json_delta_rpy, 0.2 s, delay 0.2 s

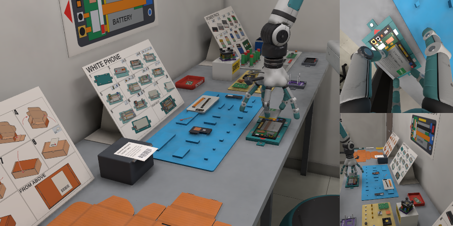R 389 175 79, 1 0 -100, -32 -95 0, 75, tips 0 -43 146, 90 -29 145, 27 37 147, -28 38 146, -89 -29 145. Base. Camera 519 1361 576, 16 -90 -39, -99 -15 -6

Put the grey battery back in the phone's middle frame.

{"arm": {"position": {"x": 0.0, "y": -0.2, "z": 0.3}, "grip": 0.38}}
